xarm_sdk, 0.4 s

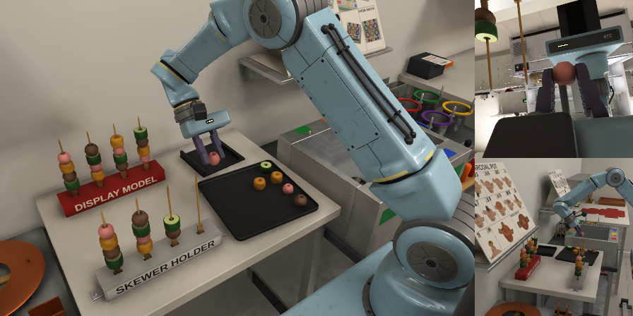R 491 145 201, -64 1 -77, -1 -100 0, 25. Base. Camera -94 481 669, 67 -47 -57, -57 -82 0
arm.set_servo_cartesian([491.4, 144.7, 201.1, -179.9, 39.9, -0.3])
arm.set_gripper_position(298)
base.move(0.0, 0.0, 0.0)

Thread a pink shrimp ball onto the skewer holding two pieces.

arm.set_servo_cartesian([493.1, 184.5, 232.5, -179.9, 40.5, -0.2])
arm.set_gripper_position(238)
